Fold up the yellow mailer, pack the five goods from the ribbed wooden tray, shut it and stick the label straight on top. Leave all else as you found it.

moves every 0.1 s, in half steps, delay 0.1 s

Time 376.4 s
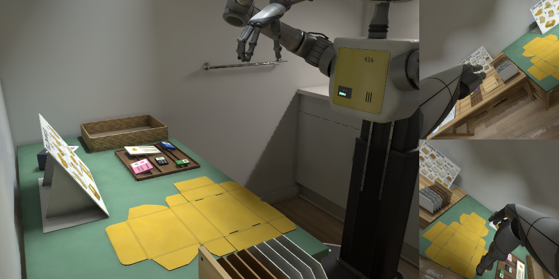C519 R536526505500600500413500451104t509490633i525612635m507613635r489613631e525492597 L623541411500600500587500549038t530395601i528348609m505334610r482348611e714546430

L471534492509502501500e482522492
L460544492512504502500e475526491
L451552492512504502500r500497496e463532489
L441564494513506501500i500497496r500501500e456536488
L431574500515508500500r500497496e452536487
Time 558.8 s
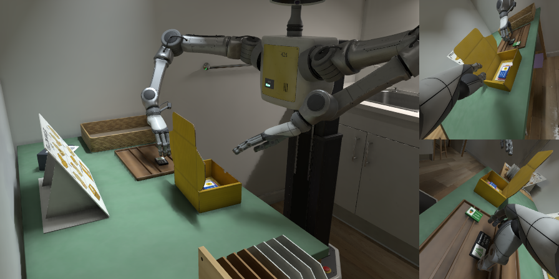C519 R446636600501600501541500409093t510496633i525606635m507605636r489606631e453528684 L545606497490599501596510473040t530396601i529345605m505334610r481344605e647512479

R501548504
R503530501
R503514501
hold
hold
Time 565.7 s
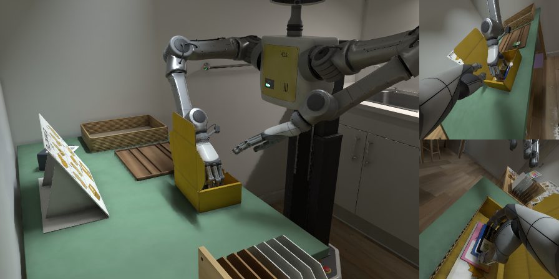C519 R499639528500600500543500410069t512509634i525594636m507595635r489592630e465532612 L545606497490599501596510473040t530396601i529345605m505334610r481344605e647512479

Rt499522498
Rt499522498
R501498502500500500500t499522498
Rt499522498
Rt499522498
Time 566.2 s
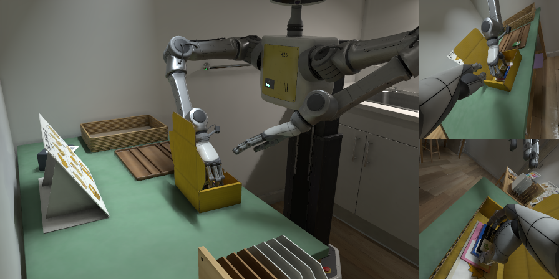C519 R499639528499600499543499410069t512509634i525594636m507595635r489592631e464533613 L545606497490599501596510473040t530396601i529345605m505334610r481344605e647512479

Rt499522498r500498500
R501498502500500500500t499522498
Rt499522498
Rt499522498
Rt498522498
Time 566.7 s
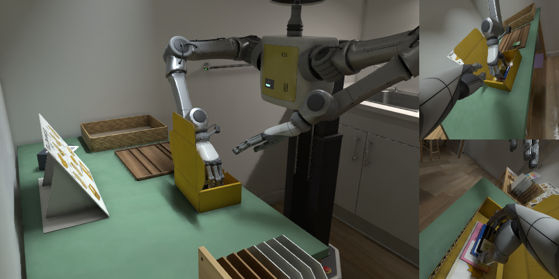C519 R499639528499600499543499410069t512509634i525594636m507595635r489592631e464532613 L545606496490599501596510473040t530396601i529345605m505334610r481344605e647512479

Rt498522498
Rt498522498
Rt498522498
Rt498522498
Rt499518498i499491500m500494499
Rt499507500i500496500m500498500r500499500
Rt500499500i500501500m500501500r500501500
hold
Ri500501500m500501500r500501500
Rt500500501i500501500m500501500r500502500
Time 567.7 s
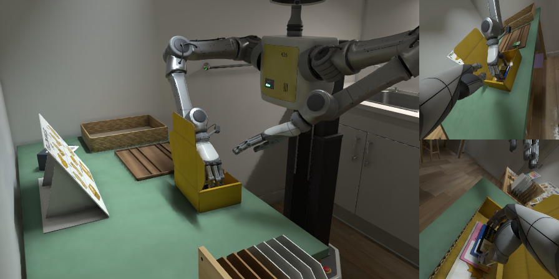C519 R499639527499600499543499410073t511507634i525596636m507596635r489593631e464532613 L545606496490599501596510473040t530396601i529345605m505334610r481344605e647512479

Rt500498500i500503500m500503500r500503500
Rt499493500i500506500m500505500r500509500
Rt499494499i500504500
Rm499502500r500504500
Rt500499500
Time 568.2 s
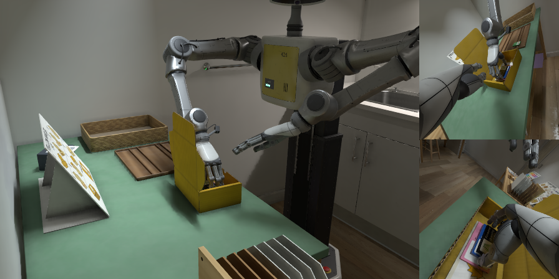C519 R499639527500600499543499410084t510501634i525601636m507601635r489601631e464532613 L545606496490599501596510473040t530396601i529345605m505334610r481344605e647512479

hold
R501496502t500501500
R501480504502500499500
R500460506
R500438515
R500426528
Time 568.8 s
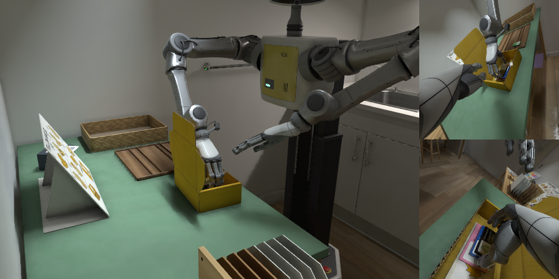C519 R499635528500600500543500409084t511501634i525601636m506601635r489602631e465528613 L545606496490599501596510473040t530396601i529345605m505334610r481344605e647512479

R497446557502502499500
R493478589502504499500
R487496602500512500500
R481500603500522500500
R478500595502530499500
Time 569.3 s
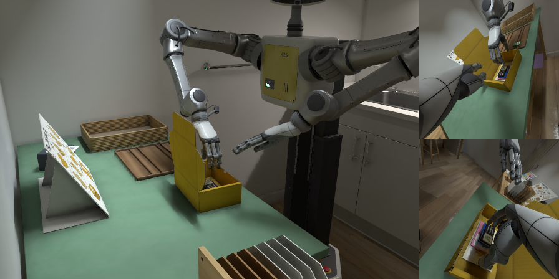C519 R497624545499600499538500408084t511501634i525601636m506601635r489602631e459516628 L545606496490599501596510473040t530396601i529345605m505334610r481344605e647512479

R478500589502532499500
R478500584502534499500e485498571
R478500584502536499500e488496572
R476500585500536500500e491500573
R476500585500534500500
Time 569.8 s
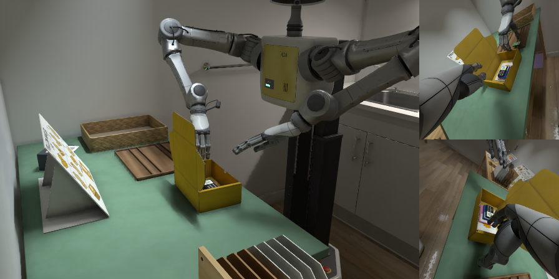C519 R491624569500600500507500400084t511501634i525601636m506601635r489602631e453515650 L545606496490599501596510473040t530396601i529345605m505334610r481344605e647512479

R476500585502534499500
R477500581502534499500
R478500567501534502500
R480500551501534502500
R479500534502536499500e503520533
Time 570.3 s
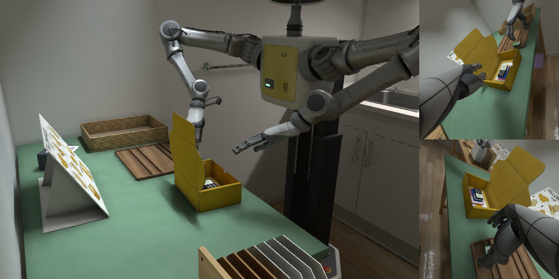C519 R483624590500600499474499403084t511501634i525601636m506601635r489602631e452518672 L545606497490599501596510473040t530396601i529345605m505334610r481344605e647512479

R478502520502536499500
R480502510501534502500
R481500501501534502500
R481500495500534500500
R482500492501536502500e494508468
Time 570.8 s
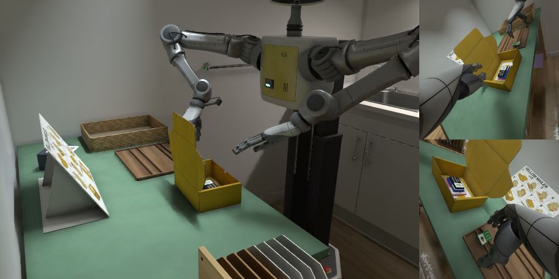C519 R477624595500600500443500418084t511501634i525601636m506601635r489602631e452522677 L545606497490599501596510473040t530396601i529345605m505334610r481344605e647512479

R482500488501536502500e492502460
R481498486501534502500e495502457
R481498484501534502500e496506458
R481500484499536503500e496510458
R483502485498534501500e500510457
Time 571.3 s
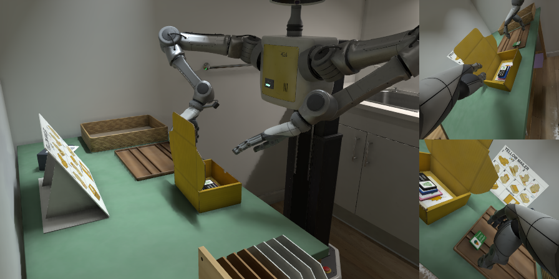C519 R472624592500600500419501441084t511501634i525601636m506601635r489602631e451524668 L545606496490599501596510473040t530396601i529345605m505334610r481344605e647512479

R484500487500532500500
R488498492501522502500
hold
R501498502
hold
